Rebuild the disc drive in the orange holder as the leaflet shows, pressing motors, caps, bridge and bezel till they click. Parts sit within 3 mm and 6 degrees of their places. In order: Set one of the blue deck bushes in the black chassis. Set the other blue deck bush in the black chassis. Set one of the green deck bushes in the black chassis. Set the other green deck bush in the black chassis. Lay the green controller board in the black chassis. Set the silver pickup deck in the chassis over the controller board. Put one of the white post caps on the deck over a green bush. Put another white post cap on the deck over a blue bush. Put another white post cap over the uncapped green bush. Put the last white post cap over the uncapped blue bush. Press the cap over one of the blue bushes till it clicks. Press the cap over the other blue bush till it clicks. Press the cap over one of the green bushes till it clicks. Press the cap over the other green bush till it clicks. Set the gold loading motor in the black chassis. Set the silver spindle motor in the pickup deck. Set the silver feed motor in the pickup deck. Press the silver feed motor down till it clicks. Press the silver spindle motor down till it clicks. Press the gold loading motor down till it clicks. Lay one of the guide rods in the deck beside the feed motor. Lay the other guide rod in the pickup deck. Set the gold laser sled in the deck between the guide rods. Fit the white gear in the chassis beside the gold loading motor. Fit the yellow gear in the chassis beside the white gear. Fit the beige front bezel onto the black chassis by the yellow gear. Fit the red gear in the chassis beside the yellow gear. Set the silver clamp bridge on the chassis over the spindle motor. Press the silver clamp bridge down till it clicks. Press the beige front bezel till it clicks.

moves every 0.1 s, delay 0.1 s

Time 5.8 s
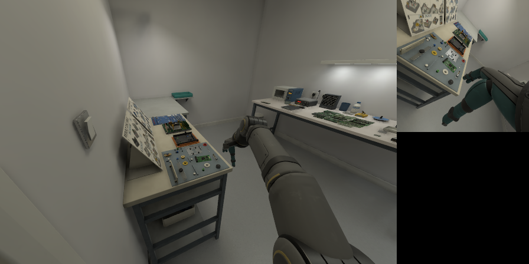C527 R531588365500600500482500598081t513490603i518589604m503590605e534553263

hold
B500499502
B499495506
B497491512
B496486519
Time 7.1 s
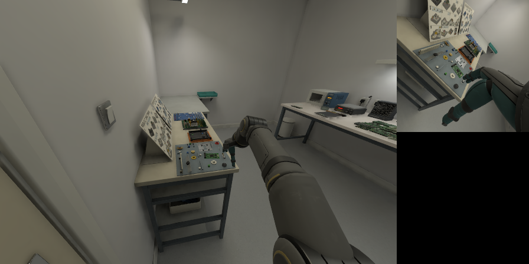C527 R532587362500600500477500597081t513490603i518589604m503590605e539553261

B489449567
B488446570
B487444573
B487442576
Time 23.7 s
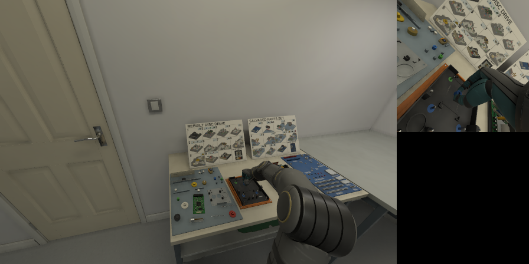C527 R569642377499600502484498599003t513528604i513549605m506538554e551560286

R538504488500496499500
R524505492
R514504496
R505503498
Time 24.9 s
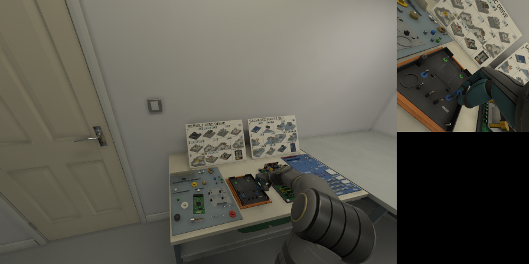C527 R580644373500600502480498598003t513528604i513549605m506538554e556561286

R500500500
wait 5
R500501500
R500503500
R500505500
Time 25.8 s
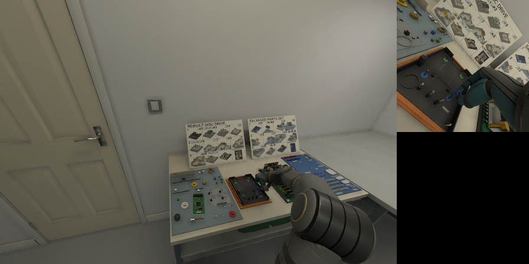C527 R579644373500600502480498598003t513528604i513549605m506538554e556561286

R500506500
R500506500
R500507500
R500507501
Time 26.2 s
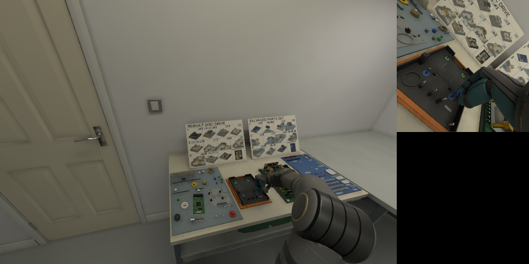C527 R579647373500600502480498598003t513528604i513549605m506538554e557562286

R500507501
R499506501
R499506500
R500506500
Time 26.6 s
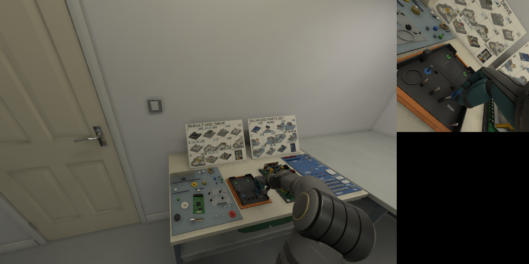C527 R579649373500600502480498598003t513528604i513549605m506538554e558563287

R500506500
R500505500
hold
hold
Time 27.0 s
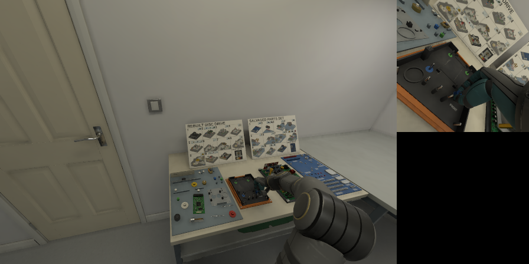C527 R579651373500600502480498598003t513528604i513549605m506538554e559563287

hold
Rt501505499i500496499
R500499501t500501500i500499500
R500498501t500499500i500501500
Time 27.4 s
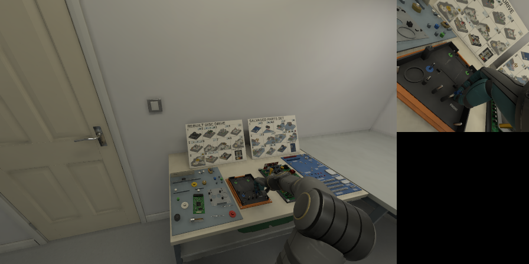C527 R579651373500600502480498598003t513528604i513549605m506538554e559563287

R500497501t500498500
R499493501500501500500t500498500i500502500
R496487502500503500500t500498500i500503500
R486480506500508500500t500497500i500504500
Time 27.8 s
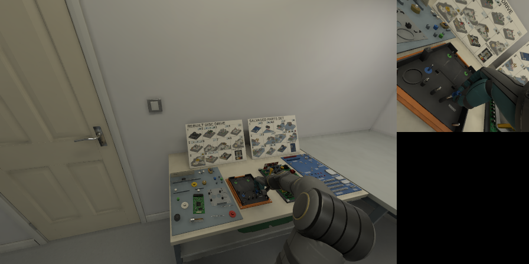C527 R579649373500600502481498598006t513526604i513551605m506538554e558563287

R475476511499513500500
R461481517499519500500
R453489522499523500500i499502500m500500502
R448495524500526500500m500498504
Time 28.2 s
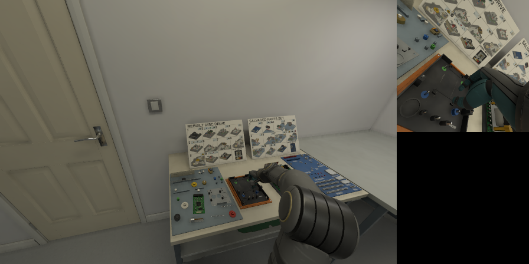C527 R567642379500600500503500600010t513523604i513554605m506538554e546559287

R448497524500527500500t500499500m500499503
R448498523500527501500m500500502
R447499524500527500500m500500502
R445500526500527500500
